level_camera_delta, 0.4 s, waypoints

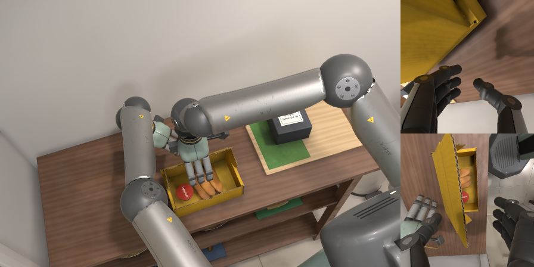R -75 975 492, -1 100 0, 31 0 -95, 89, tips 0 -54 145, 23 53 146, 0 52 147, -23 53 146. L -155 1128 635, 41 90 14, -83 31 47, 20, tips 0 20 145, 23 -18 147, 0 -18 147, -23 -18 147. Base. Camera 1226, -5 86 51, 100 6 0

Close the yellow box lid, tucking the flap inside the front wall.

R521564472500498500501t500500500i500499500m500500500r500500500 L500500501500500500500t500500500i500500500m500501500r500500500 B500500500
